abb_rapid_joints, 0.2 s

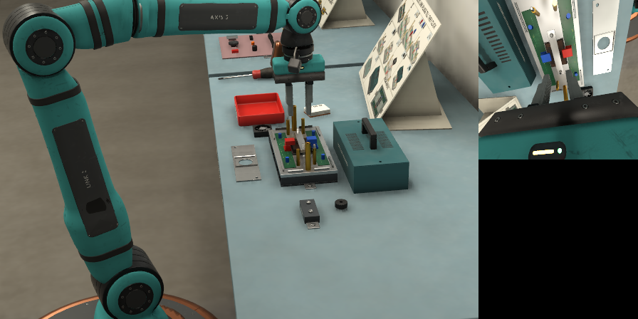R joints 1 -14 113 0 81 -70, 507 -9 117, 0 0 -100, -94 35 0, 30. Base. Camera -269 -1447 782, 36 83 -43, 91 -42 -5
MoveAbsJ [1.2,-14.3,112.8,-0.1,81.5,-70.4], vmax, fine, tool0;
g_MoveTo 29.7;
Set_base [0.0,0.0,0.0];

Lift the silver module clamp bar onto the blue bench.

MoveAbsJ [1.6,-14.5,115.5,-0.1,79.0,-70.8], vmax, fine, tool0;
